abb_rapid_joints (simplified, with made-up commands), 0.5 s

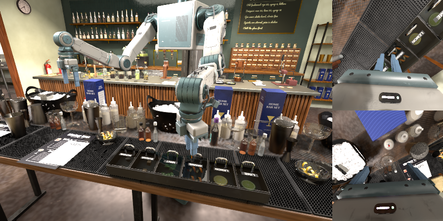R joints 47 0 67 0 -114 0, 724 -239 234, 0 0 -100, 0 100 0, 110. L joints 48 19 39 11 -98 -45, 686 462 95, -18 -2 -98, 49 86 -11, 19. Torso joints 852. Camera 1121 686 407, -75 -57 -35, -61 79 1
T_ROB_R: MoveAbsJ [47.0,0.0,67.2,-0.1,-114.1,0.0], v10, fine, tool0;
T_ROB_R: g_MoveTo 110.0;
T_ROB_L: MoveAbsJ [47.9,18.7,38.6,11.0,-98.0,-44.7], v10, fine, tool0;
T_ROB_L: g_MoveTo 19.3;
Set_torso [851.5];

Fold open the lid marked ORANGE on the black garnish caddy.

T_ROB_R: MoveAbsJ [47.0,0.0,67.1,-0.1,-114.0,0.0], v10, fine, tool0;
T_ROB_L: MoveAbsJ [47.1,20.7,36.6,15.3,-95.8,-81.7], v50, fine, tool0;
